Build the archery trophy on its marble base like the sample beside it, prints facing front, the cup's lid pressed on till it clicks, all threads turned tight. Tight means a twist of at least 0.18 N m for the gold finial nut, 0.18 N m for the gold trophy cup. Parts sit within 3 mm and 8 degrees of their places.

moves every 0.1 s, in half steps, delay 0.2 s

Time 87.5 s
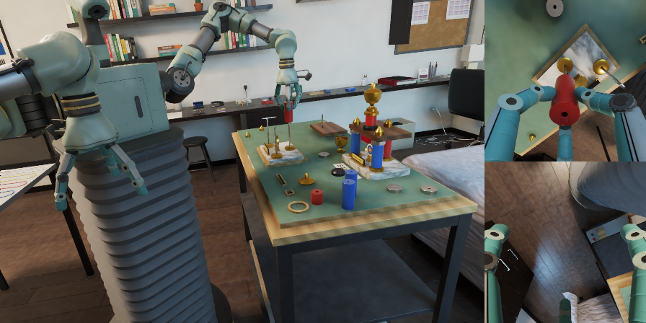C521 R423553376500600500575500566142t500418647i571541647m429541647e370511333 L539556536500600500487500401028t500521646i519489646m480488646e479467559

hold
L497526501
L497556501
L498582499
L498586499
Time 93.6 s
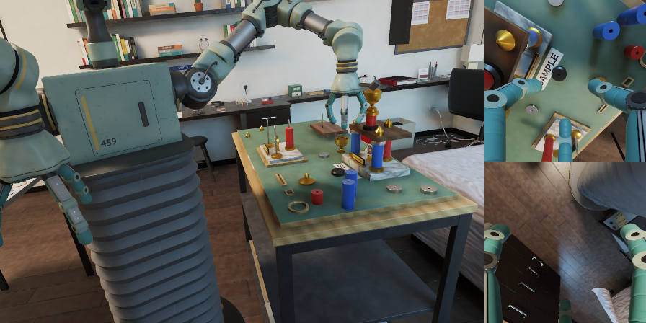C521 R415553347500600500590500544142t500418647i571541647m429541647e353511319 L575558465500600500462500408066t500541647i536479647m465480647e525471502

L569576427
L560592435
L553602443
L549604448
L542598456
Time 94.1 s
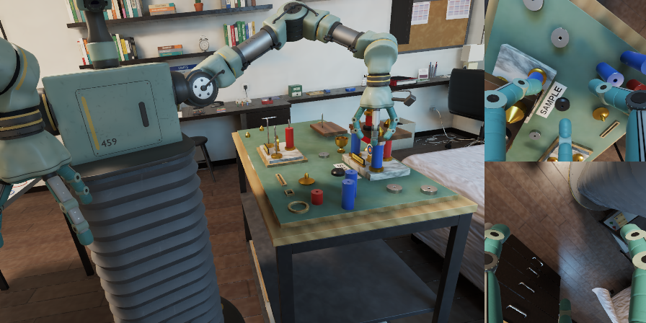C521 R416554347500600500590500544142t500418647i571541647m429541647e353511319 L591571449499600500462500408066t500541647i536479647m465480647e542487489

L537586463
L528568470
L522552476
L512532485
hold
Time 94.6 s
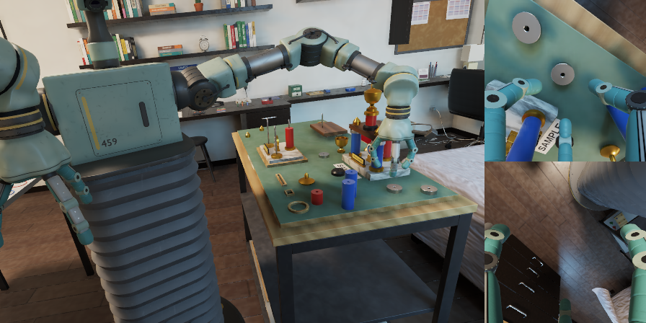C521 R416553347500600500590500544142t500418647i571541647m429541647e353511319 L600591440499600500462500408066t500541647i536479647m465480647e549503479

hold
L496496500
hold
hold
R497498501
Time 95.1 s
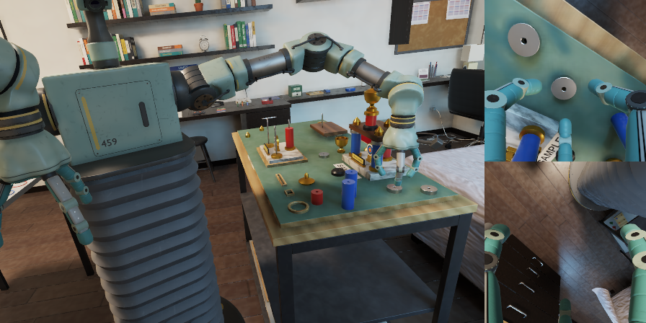C521 R415553347500600500590500544142t500418647i571541647m429541647e353511319 L601594438500600500462500408066t500541647i536479647m465480647e550504477

hold
L495494502
hold
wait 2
L497512503t500497500i498501500m502501500
L497528503t500495500i496503500m504502500
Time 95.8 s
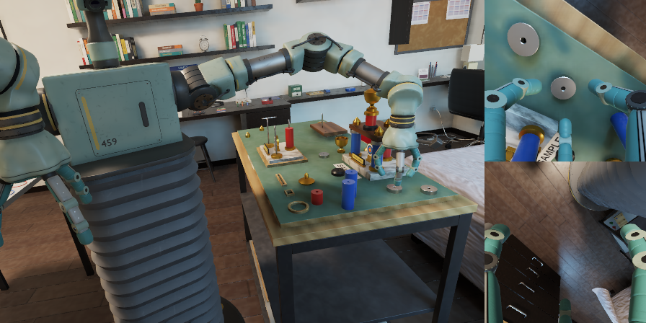C521 R415553347500600500590500544142t500418647i571541647m429541647e353511319 L601594438500600500462500408066t500541647i536479647m465480647e550504477

L497540503t500495500
L497542503t500495500i496503500m504502500
L497534503t500495500i496502500m504503500
L497524503t500495500i496502500m504503500
Lt500495500i496502500m504503500
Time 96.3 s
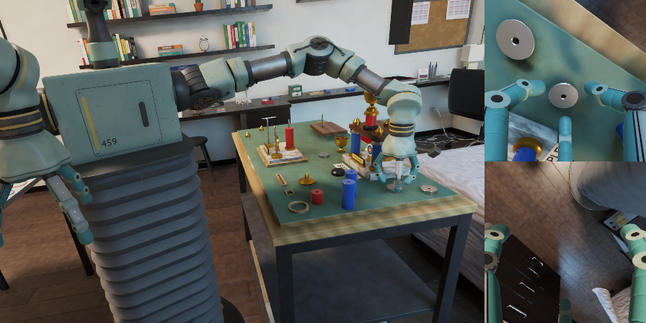C521 R416553347500600500590500544142t500418647i571541647m429541647e353511319 L601602439500600500462500408054t500534647i531482647m469482647e551508475

L497502501t500495500i496502500m504502500
Lt500495500i496502500m504502500
Lt500495500i496502500m504502500
Lt500495500i496502500m504502500
Lt500495500i496502500m504502500
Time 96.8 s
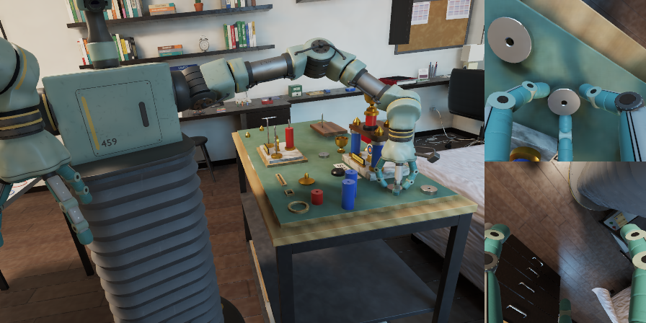C521 R415553347500600500590500544142t500418647i571541647m429541647e353511319 L601604439500600500462500408041t500527647i526485647m475486647e551509474

Lt500498499i497502499m503501499
Lt500494498i492505497m508505497
Lt500490495i487508494m513508494
Lt500489495i486508494m514508494
hold
Lt500490496
L495484502
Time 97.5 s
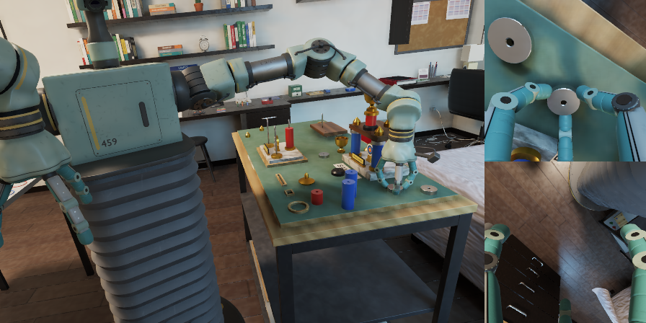C521 R416553347500600500590500544142t500418647i571541647m429541647e353511319 L601604439500600500462500408036t500524646i524486646m477486646e551509474

L495462502
L489438502e493482525
L478420502
L464412506e482458542
L449406507e477430534
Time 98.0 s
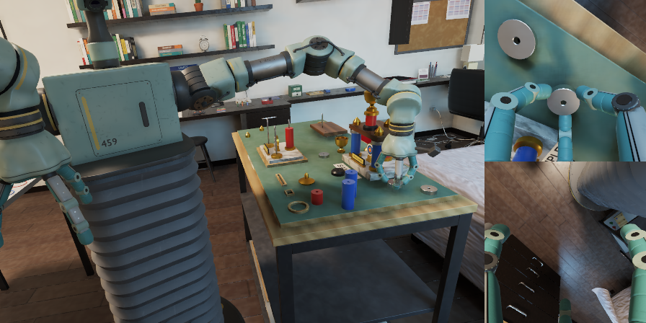C521 R416553347500600500590500544142t500418647i571541647m429541647e353511319 L600596439500600500462500408036t500524646i524486646m477486646e550506479

L439402509e470410529
L432400511
L429402514
L433412514
L443424511
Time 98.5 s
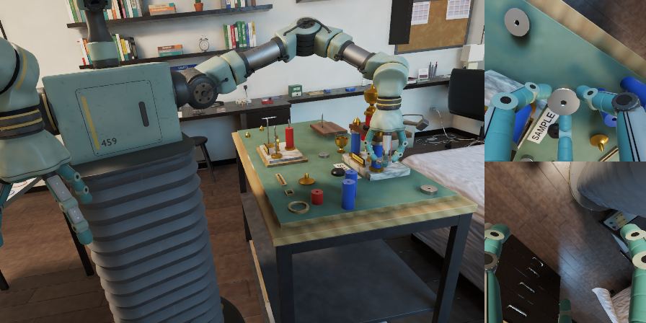C521 R415553347500600500590500544142t500418647i571541647m429541647e353510319 L589577440501600499462500408036t500524646i524486646m477486646e543489487

L461450507
L477472504
hold
hold
hold
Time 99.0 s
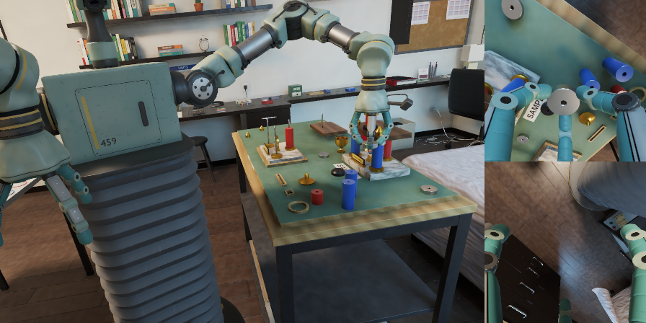C521 R415553347500600500590500544142t500418647i571541647m429541647e353510319 L581567442500600500462500408036t500524646i524486646m477486646e538480491

hold
L497496501 B501499502
B503495512
B507488529
B512481547
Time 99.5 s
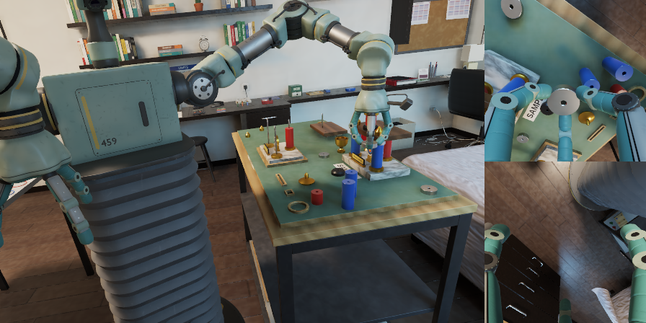C521 R416553347500600500589500545142t500418647i571541647m429541647e354510318 L581567443500600500463500407036t500524646i524486646m477486646e537480491

B516476560
B519472569
B520470573
B520470574
B519473568
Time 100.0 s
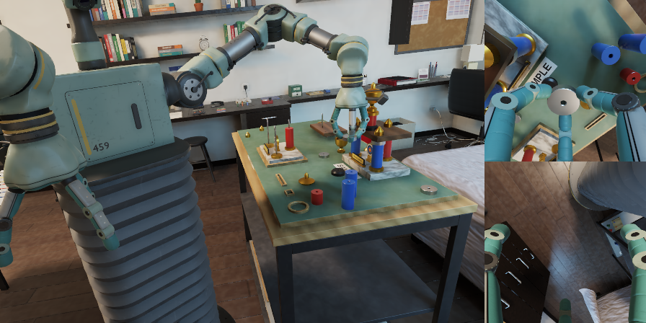C521 R429554337500600500578500562142t500418647i571541647m429541647e374511296 L570567465500600500482500402036t500524646i524486646m477486646e518480504

B516477559
B512482545
B507488529
hold
hold
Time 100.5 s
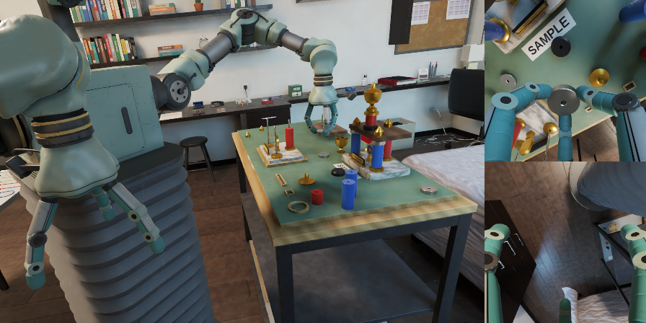C521 R442554331500600500565500576142t500418647i571541647m429541647e396510281 L558567483500600500501500400036t500524646i524486646m477486646e498480512

hold
hold
Lt500491497i486507494
hold
hold
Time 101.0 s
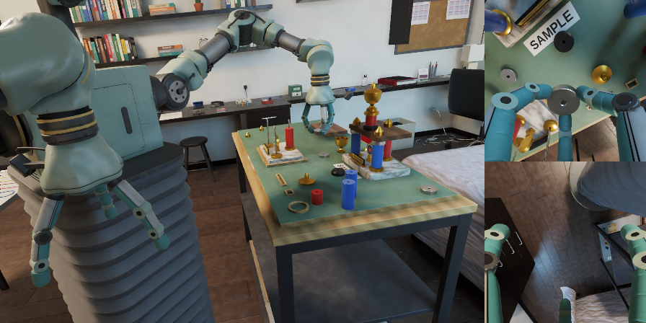C521 R443553332500600500565500576142t500418647i571541647m429541647e396510281 L557567484500600500501500400036t500524646i524486646m477486646e498480512

hold
hold
hold
hold
hold
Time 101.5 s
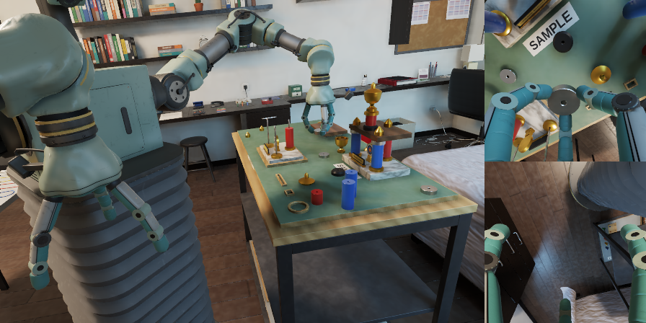C521 R442553331500600500565500576142t500418647i571541647m429541647e396510281 L557567484500600500501500400036t500524646i523486646m476487646e498480511

L495474502
L491454512
L482446544
L468458580
L457474612
L451484627
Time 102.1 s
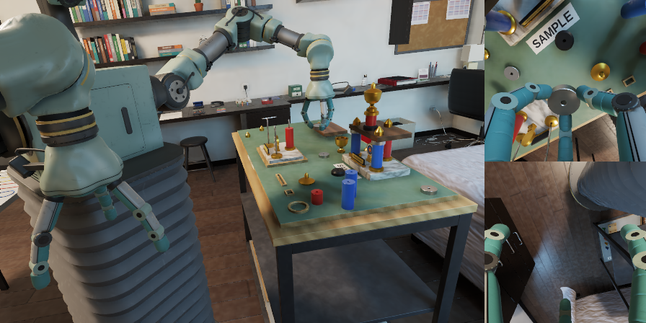C521 R443554331500600500565500576142t500418647i571541647m429541647e396510281 L556561487500600500501500400036t500524646i523486646m476487646e493476513

L450490631
L450492629
L452492629
L453494628
L454496619
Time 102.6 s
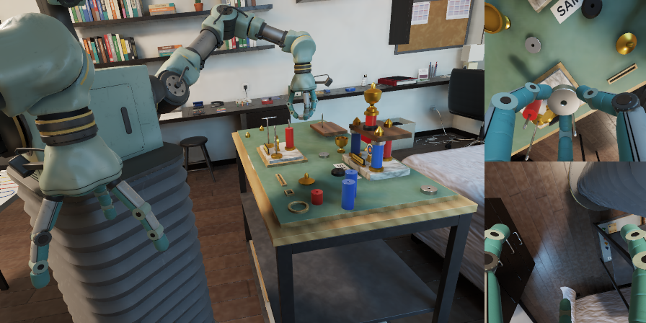C521 R442553331500600500565500576142t500418647i571541647m429541647e396510281 L547559513500600499501499400036t500524646i523486646m476487646e480474521

L460502603
L472516571m515507494
L484526539
L491526514
hold
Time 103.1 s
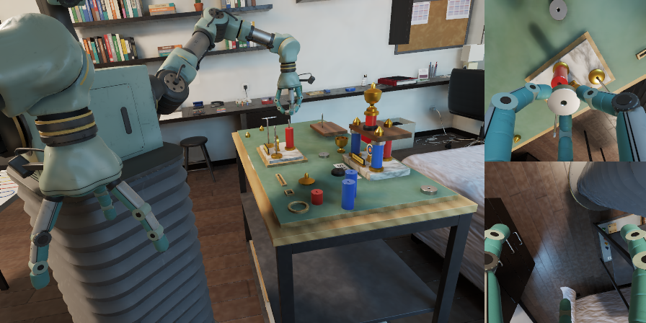C521 R442553331500600500565500576142t500418647i571541647m429541647e396511281 L539560535500600499501499400036t500524646i523486646m477487646e474476525

hold
hold
hold
L498496499
L498498499
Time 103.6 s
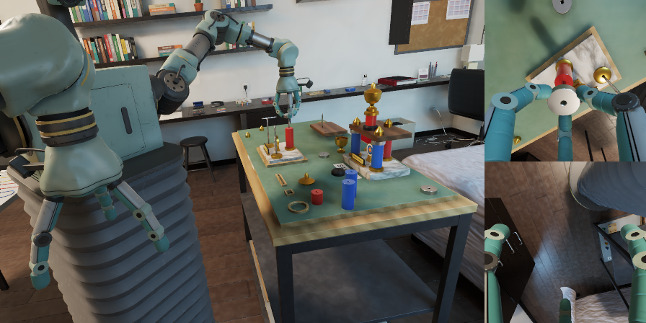C521 R442553331500600500565500576142t500418647i571541647m429541647e396510281 L539563536500600500501500400036t500524646i523486646m477487646e474477526

L498500499
L498502499
L498504499
L498506499
L498506499
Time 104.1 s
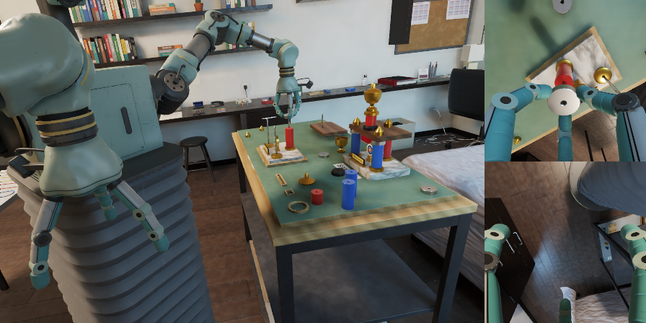C521 R442553331500600500565500576142t500418647i571541647m429541647e396510281 L539564536500600500501500400036t500524646i523486646m477487646e474478526

L496508499
L496508499
L496508500
L497508501
L497508501
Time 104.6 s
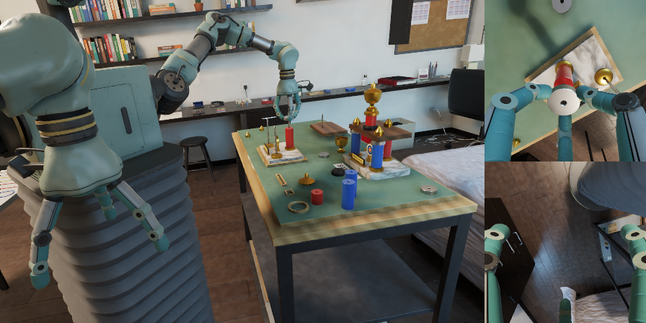C521 R442553331500600500565500576142t500418647i571541647m429541647e396510281 L539566536500600500501500400036t500524646i523486646m477487646e475479526

L498508499
L496506499
L496504499
hold
hold
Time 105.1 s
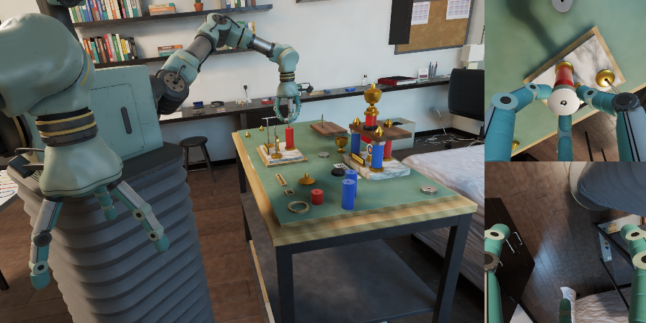C521 R442553331500600500565500576142t500418647i571541647m429541647e396510281 L539568536500600500501500400036t500524646i523486646m477487646e475480526

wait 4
L498498499
hold
hold
L498510499
L498524499
L498530499
L498526499
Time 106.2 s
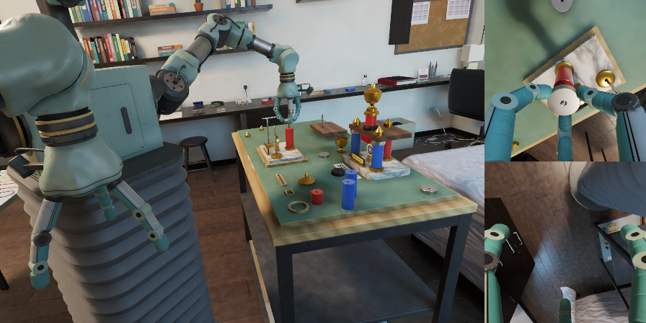C521 R442553331500600500565500576142t500418647i571541647m429541647e396510281 L539569536500600500501500400036t500524646i523486646m477487646e476481527

L498516499
L496512499
hold
hold
hold
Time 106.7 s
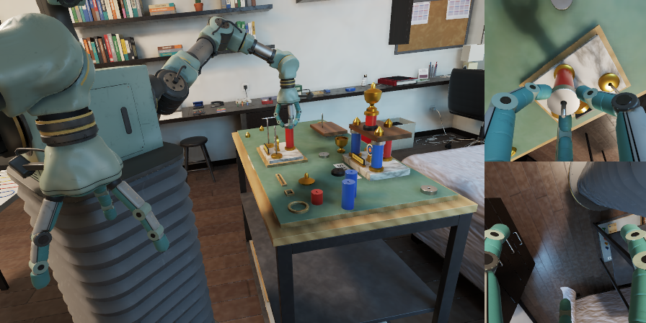C521 R442553331500600500565500576142t500418647i571541647m429541647e396510281 L539575536500600500501500400036t500524646i523486646m477487646e477483527

hold
L497498501t500495498i493504497m508503497
Lt500500499i499500500m500501500
Lt500502500i501499500m499499500
L498494499t500503500i502499500m498499500
L498478499t500504500i503498500m497498500
L498458493t500509500i507496500m493496500
L504438472500498500500t500510500i507496500m492495500
L511432442i505498500m495497500
